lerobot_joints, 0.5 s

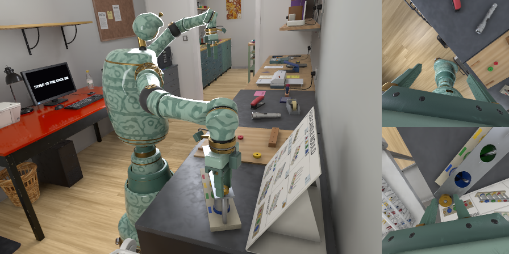R joints 109 99 -97 43 122 -112 -153, 190 -808 140, -1 0 -100, 72 69 -1, 38. L joints 135 24 -102 86 164 -120 101, 474 110 368, 0 0 -100, 0 -100 0, 110. Torso joints 313. Base. Camera -3 -1360 569, 19 90 -38, 97 -24 -8
{"right_j1.pos": 109.0, "right_j2.pos": 98.8, "right_j3.pos": -97.5, "right_j4.pos": 43.3, "right_j5.pos": 122.2, "right_j6.pos": -111.6, "right_j7.pos": -152.8, "right_grip.pos": 35, "left_j1.pos": 135.1, "left_j2.pos": 24.4, "left_j3.pos": -101.7, "left_j4.pos": 85.8, "left_j5.pos": 163.8, "left_j6.pos": -119.7, "left_j7.pos": 100.8, "left_grip.pos": 100, "t1.pos": 313.0, "forward.pos": 0.0, "left.pos": 0.0, "turn_left.pos": 0.0}

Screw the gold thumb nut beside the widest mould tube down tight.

{"right_j1.pos": 114.0, "right_j2.pos": 99.0, "right_j3.pos": -100.3, "right_j4.pos": 43.5, "right_j5.pos": 120.8, "right_j6.pos": -112.9, "right_j7.pos": -154.4, "right_grip.pos": 0, "left_j1.pos": 135.1, "left_j2.pos": 24.4, "left_j3.pos": -101.7, "left_j4.pos": 85.8, "left_j5.pos": 163.7, "left_j6.pos": -119.7, "left_j7.pos": 100.7, "left_grip.pos": 100, "t1.pos": 313.2, "forward.pos": 0.0, "left.pos": 0.0, "turn_left.pos": 0.0}
